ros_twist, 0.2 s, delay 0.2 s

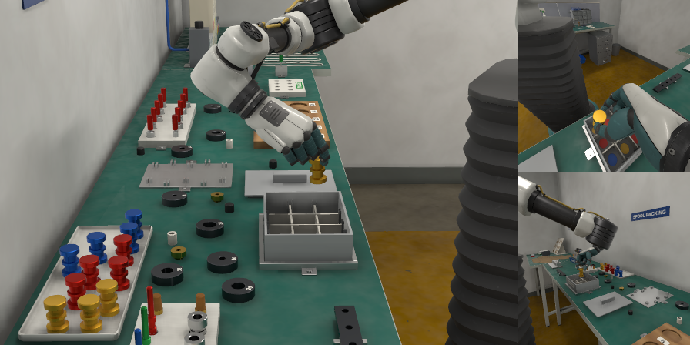R 280 -365 135, -54 22 -81, 35 94 2, 14, tips 15 26 124, 16 65 125, 6 45 62, -10 43 56, -22 41 51. Base. Camera 1362 150 551, -81 -47 -35, -50 87 0

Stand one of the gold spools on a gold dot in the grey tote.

twist: {linear: {x: -0.006, y: 0.007, z: -0.033}, angular: {x: -0.01, y: -0.01, z: 0.05}}
gripper: {position: 0.000}
thumb: {thumb_x: 0.000, thumb_y: 0.000, thumb_z: 0.000}
index: {index_x: 0.000, index_y: 0.000, index_z: 0.000}
middle: {middle_x: 0.000, middle_y: 0.000, middle_z: 0.000}
ring: {ring_x: 0.000, ring_y: 0.000, ring_z: 0.000}
little: {little_x: 0.000, little_y: 0.000, little_z: 0.000}
cmd_vel: {linear: {x: 0.000, y: 0.000}, angular: {z: 0.00}}
